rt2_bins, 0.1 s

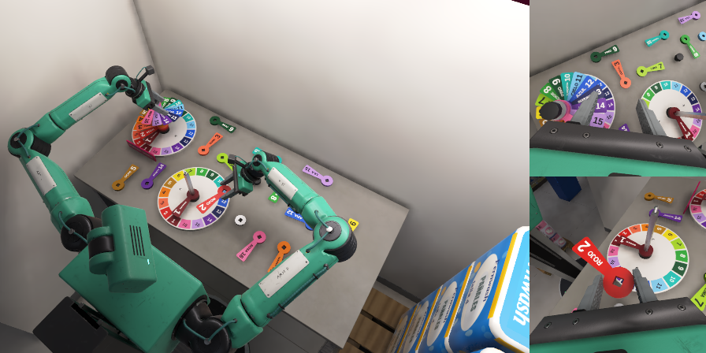R 483 67 207, -48 53 -70, 75 67 -1, 48. L 607 463 291, 45 -30 -84, -57 -82 0, 64. Base. Camera 14 -452 1371, 43 31 -84, 58 -81 -1

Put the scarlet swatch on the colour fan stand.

0 126 150 134 127 128 122 158 128 128 128 128 128 128 108 128 128 128
